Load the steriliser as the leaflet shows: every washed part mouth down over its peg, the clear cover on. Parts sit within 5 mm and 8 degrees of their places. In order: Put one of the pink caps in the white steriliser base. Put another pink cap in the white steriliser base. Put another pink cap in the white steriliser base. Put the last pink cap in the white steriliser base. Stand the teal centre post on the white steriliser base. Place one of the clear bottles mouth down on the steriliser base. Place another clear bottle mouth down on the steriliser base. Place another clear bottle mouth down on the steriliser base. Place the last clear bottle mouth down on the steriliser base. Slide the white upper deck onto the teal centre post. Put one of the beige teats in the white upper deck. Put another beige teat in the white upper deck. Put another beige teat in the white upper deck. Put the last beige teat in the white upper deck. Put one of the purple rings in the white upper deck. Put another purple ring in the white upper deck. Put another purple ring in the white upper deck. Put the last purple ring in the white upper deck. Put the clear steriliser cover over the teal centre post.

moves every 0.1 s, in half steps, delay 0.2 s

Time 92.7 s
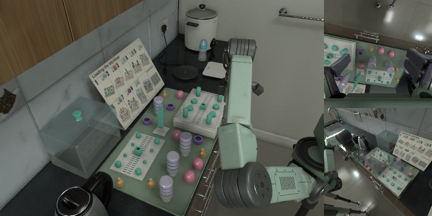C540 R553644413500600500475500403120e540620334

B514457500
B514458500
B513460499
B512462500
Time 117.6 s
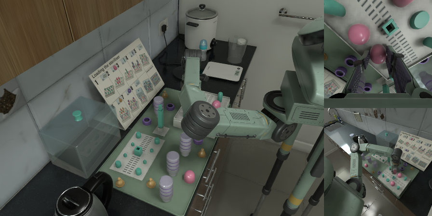C540 R530689483500600500540500408039e526633393

hold
hold
hold
hold
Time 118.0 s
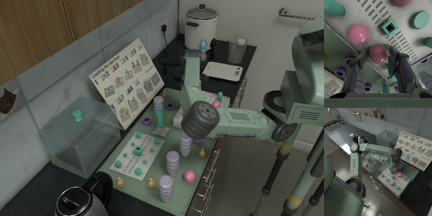C540 R530689483500600500540500408062e526633393

R500496500
R500478500
R499456498
R499432494
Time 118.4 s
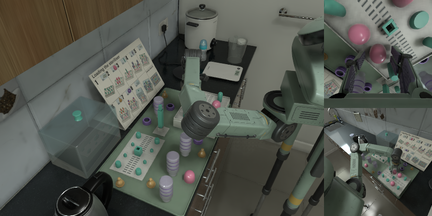C540 R530687483500600500540500408062e527632393

R500416487
R498420471
R497436452
R493464429
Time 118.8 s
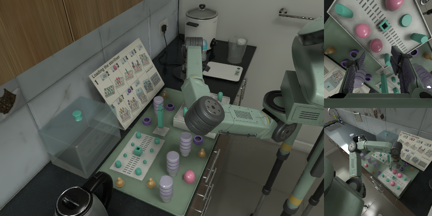C540 R530671480500600500540500408062e530627391

R491486412
R492502400e541528412
R491510396
R491512398e552536415
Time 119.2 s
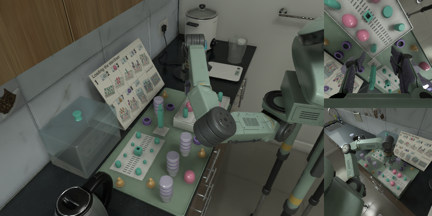C540 R528667459500600500540500408062e538630375

R490514397e573518415
R491514396e581510422
R493514395e591504428
R491516396e600494437
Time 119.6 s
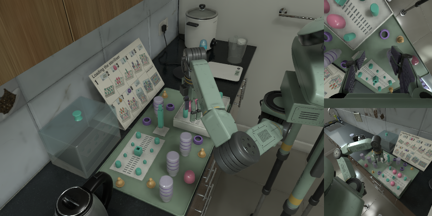C540 R526669437500600500540500408062e552636357

R491516398e594500447
R490518397e593504454
R492522400500500500500e587506464
R492530400e578520467
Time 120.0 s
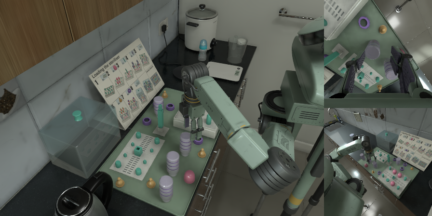C540 R524673414500600500539500408062e573636345

R493542406e574512476
R492560422e560516481
R495566444
R497560470
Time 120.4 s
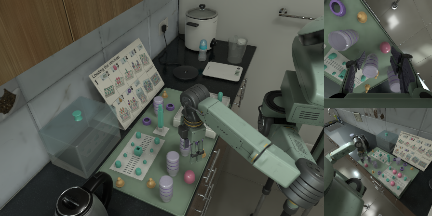C540 R522682397500600501539501408062e589640339

R499544489
R499524498
R500508500
hold
